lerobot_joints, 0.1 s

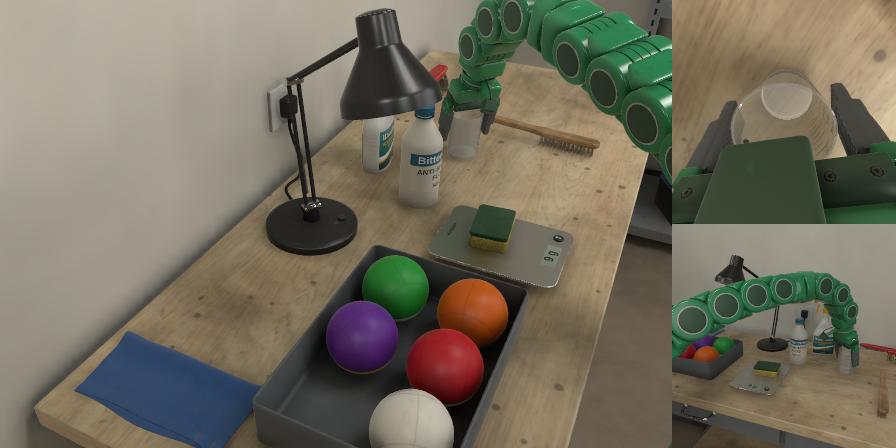R joints 69 22 -15 5 11 27 6, 649 -621 60, 17 -17 -97, -72 -70 0, 86. Camera 302 620 703, 38 -72 -58, -89 -46 -1
{"j1.pos": 69.0, "j2.pos": 21.6, "j3.pos": -15.1, "j4.pos": 4.6, "j5.pos": 11.2, "j6.pos": 26.7, "j7.pos": 5.5, "grip.pos": 91}

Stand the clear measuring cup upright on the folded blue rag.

{"j1.pos": 68.8, "j2.pos": 21.8, "j3.pos": -15.1, "j4.pos": 4.5, "j5.pos": 10.8, "j6.pos": 26.6, "j7.pos": 5.6, "grip.pos": 89}
